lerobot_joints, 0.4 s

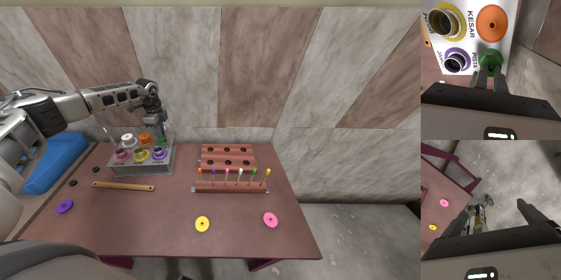R joints 107 102 -95 129 -85 101 -131, 270 -400 1053, 0 0 -100, -34 -94 0, 110. L joints 80 51 -89 68 -93 81 -65, 529 377 929, 1 0 -100, 99 14 0, 14. Torso joints 464. Base. Camera 120 23 1342, 70 21 -68, 28 -96 0
{"right_j1.pos": 107.1, "right_j2.pos": 101.5, "right_j3.pos": -95.0, "right_j4.pos": 129.4, "right_j5.pos": -85.1, "right_j6.pos": 101.0, "right_j7.pos": -131.5, "right_grip.pos": 100, "left_j1.pos": 79.9, "left_j2.pos": 51.0, "left_j3.pos": -88.8, "left_j4.pos": 67.8, "left_j5.pos": -93.5, "left_j6.pos": 81.2, "left_j7.pos": -64.9, "left_grip.pos": 13, "t1.pos": 463.5, "forward.pos": 0.0, "left.pos": 0.0, "turn_left.pos": 0.0}

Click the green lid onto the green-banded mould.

{"right_j1.pos": 107.1, "right_j2.pos": 101.6, "right_j3.pos": -95.0, "right_j4.pos": 129.4, "right_j5.pos": -85.1, "right_j6.pos": 101.0, "right_j7.pos": -131.5, "right_grip.pos": 100, "left_j1.pos": 80.4, "left_j2.pos": 51.3, "left_j3.pos": -88.6, "left_j4.pos": 68.2, "left_j5.pos": -93.4, "left_j6.pos": 81.8, "left_j7.pos": -64.7, "left_grip.pos": 25, "t1.pos": 463.6, "forward.pos": 0.0, "left.pos": 0.0, "turn_left.pos": 0.0}
